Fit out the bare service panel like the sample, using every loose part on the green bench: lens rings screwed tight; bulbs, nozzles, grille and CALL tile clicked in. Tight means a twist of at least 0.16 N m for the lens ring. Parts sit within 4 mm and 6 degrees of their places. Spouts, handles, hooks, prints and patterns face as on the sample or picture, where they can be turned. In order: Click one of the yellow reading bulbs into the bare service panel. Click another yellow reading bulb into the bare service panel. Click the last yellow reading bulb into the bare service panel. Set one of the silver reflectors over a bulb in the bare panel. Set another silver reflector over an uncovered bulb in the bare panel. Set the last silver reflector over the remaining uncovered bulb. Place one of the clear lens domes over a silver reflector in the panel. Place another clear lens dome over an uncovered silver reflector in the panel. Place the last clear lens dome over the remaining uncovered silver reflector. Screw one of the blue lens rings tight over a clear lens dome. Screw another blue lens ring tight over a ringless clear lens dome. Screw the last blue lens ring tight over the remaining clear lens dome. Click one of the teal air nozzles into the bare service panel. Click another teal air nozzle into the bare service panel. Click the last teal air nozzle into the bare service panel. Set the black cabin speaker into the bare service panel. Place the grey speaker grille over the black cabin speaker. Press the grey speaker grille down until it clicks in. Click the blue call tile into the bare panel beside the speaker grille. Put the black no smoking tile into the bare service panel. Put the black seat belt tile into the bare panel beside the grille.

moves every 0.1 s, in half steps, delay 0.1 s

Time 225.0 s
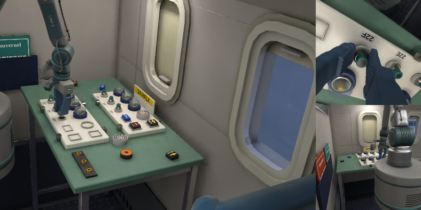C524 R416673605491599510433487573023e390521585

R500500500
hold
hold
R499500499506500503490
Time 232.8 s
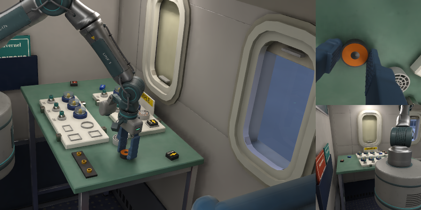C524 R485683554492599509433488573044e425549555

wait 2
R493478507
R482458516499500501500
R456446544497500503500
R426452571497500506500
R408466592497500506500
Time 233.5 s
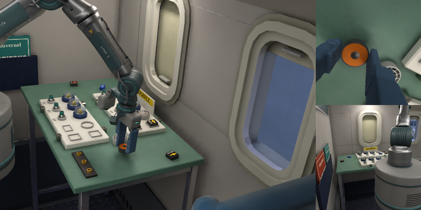C524 R480675560491599508433488573044e419541560

R401480596497500506500
R399490598498500509500
R402492598498500509500
R404492596498500509500
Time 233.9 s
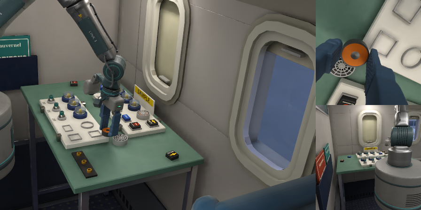C524 R461672578487599505434487574044e410532571

R408496592499500507500
R424502571
R448508550499500504500
R474506525500500503500
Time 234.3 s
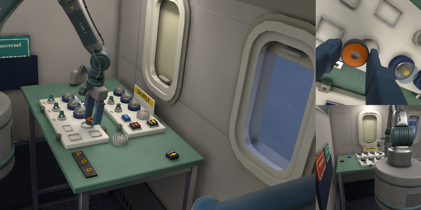C524 R445672595484599504434486574044e404529580

hold
R497498500
hold
hold
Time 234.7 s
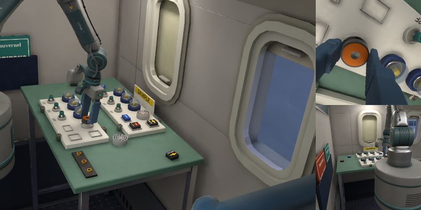C524 R443673597483598504434485574044e404529581

R497504497
R497510497
R497512497
R497508500
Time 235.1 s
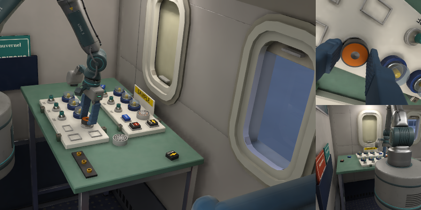C524 R442675597482598504434485574044e406530581

R501504501
R503502503501500499500
R503504503504500493500
R497506500507500487500
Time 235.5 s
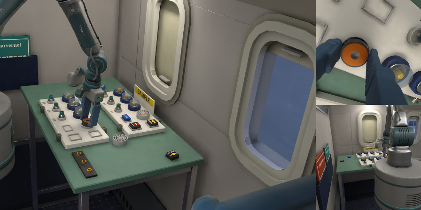C524 R443676597484599505434486574044e406531581

R496506499508500486500
R496504499505500488500
R496502499
hold
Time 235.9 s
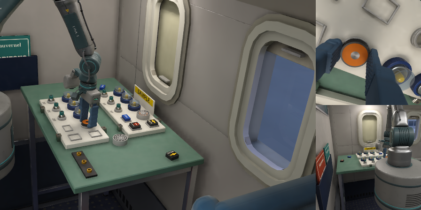C524 R443677597492599509433488573044e405529580

hold
R497500500500500500510
R497500500500500500508
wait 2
R497498500
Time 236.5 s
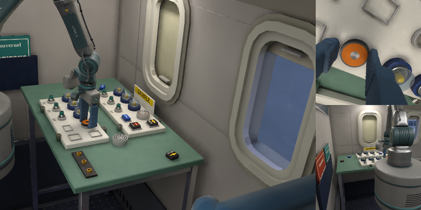C524 R443678597492599509433488573052e405530580

hold
hold
R494496503
hold
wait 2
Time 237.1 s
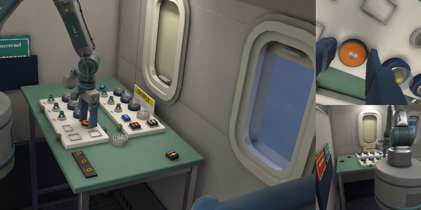C524 R442677597492599509433488573052e404529580

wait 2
R497480500
R503464497500500500517
R535460483497502497500
R569476466496506496500
R597496453493508493500
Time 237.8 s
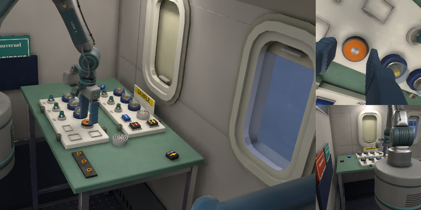C524 R446672595493599508433490574052e403527578

R605512449493508493500
R603522449491506492500
R597522453491506492500
R575518463492504494500
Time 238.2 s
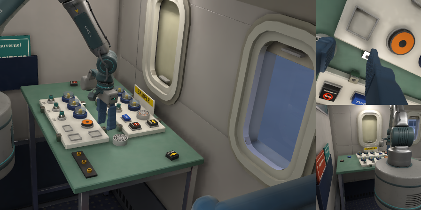C524 R467674585497600503437496577069e413535574

R551512475497504495500
R526508487498502496500
hold
hold
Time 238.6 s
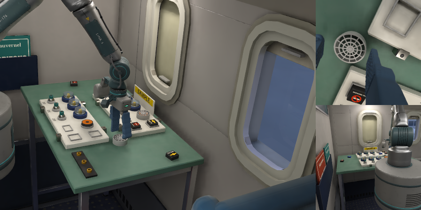C524 R477677580499600501439499579069e417539573

R496496502
hold
hold
R497504500
